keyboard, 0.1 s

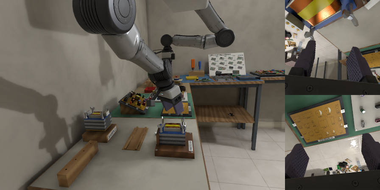R 153 125 1125, 0 100 0, 30 0 95, 94. L 112 240 677, 30 94 19, -52 -1 85, 56. Base. Camera 379, -2 25 97, 100 7 0

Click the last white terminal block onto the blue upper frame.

L> a5 w3 e8 j2
